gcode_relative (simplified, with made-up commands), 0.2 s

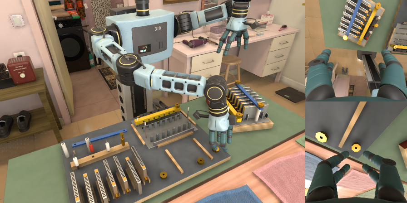R 649 -36 68, 22 11 -97, -45 89 0, 30, tips 19 -23 131, 19 24 131, -19 23 131, -19 -23 131. L 407 247 291, 0 0 -100, 0 -100 0, 112, tips 19 66 131, 19 -66 131, -19 -66 131, -19 66 131. Base. Camera 964 -510 607, -71 43 -56, 53 85 -3

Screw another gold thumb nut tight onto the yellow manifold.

T1 G91 G1 X-0.6 Y0.1 Z0.0 A0.0 B0.0 C0.0 S30.5
